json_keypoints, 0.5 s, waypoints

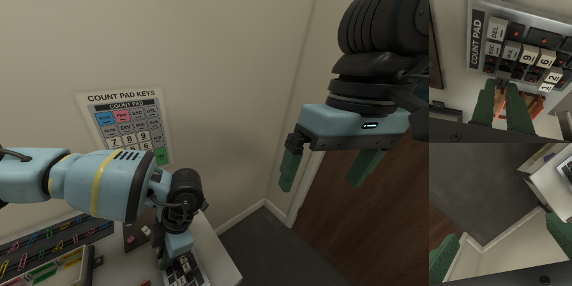R 385 -197 305, 0 0 -100, 0 100 0, 110. L 404 103 52, -17 34 -93, -89 -47 -1, 15. Base. Camera 225 -8 473, 87 -8 -49, -9 -100 0
{"right": {"points": [384.8, -196.7, 424.9, 384.8, -261.7, 304.9, 384.8, -131.7, 304.9]}, "left": {"points": [424.9, 62.8, 163.1, 388.9, 94.9, 51.8, 419.8, 111.1, 52.0]}, "base": [0.0, 0.0, 0.000]}

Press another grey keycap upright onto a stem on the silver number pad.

{"right": {"points": [384.8, -196.7, 424.9, 384.8, -261.7, 304.9, 384.9, -131.7, 305.0]}, "left": {"points": [424.9, 62.9, 154.7, 390.2, 95.6, 43.4, 418.6, 110.5, 43.6]}, "base": [-0.1, -0.2, 0.000]}
